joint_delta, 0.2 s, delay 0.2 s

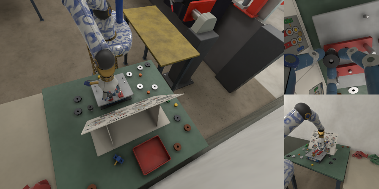R joints 45 43 45 96 -37 56 -125, 539 -124 96, 1 -2 -100, -75 66 -2, 28, tips 0 -22 147, 19 11 147, -19 11 147. Torso joints 575. Base. Camera 914 -191 725, -42 31 -85, 42 90 12

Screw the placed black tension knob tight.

R500500500500500500500482t500516492i481489489m521488488 B500500500
